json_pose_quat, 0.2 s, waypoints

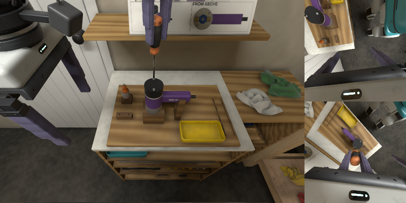R 507 -10 378, 0 0 -100, -58 81 0, 33. L 319 174 306, 0 0 -100, -100 1 0, 128. Base. Head 0 52. Camera 145 0 562, 62 0 -79, 0 -100 0
{"right": {"position": [0.507, -0.010, 0.378], "rotation": [0.000, 0.305, -0.952, -0.002], "gripper": 0.033}, "left": {"position": [0.319, 0.174, 0.306], "rotation": [0.001, -0.704, 0.710, -0.002], "gripper": 0.128}, "base": [0.000, 0.000, 0.000], "head": [0.002, 0.908]}

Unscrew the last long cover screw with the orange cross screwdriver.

{"right": {"position": [0.511, -0.013, 0.377], "rotation": [0.001, 0.530, -0.848, -0.002], "gripper": 0.000}, "head": [0.002, 0.905]}
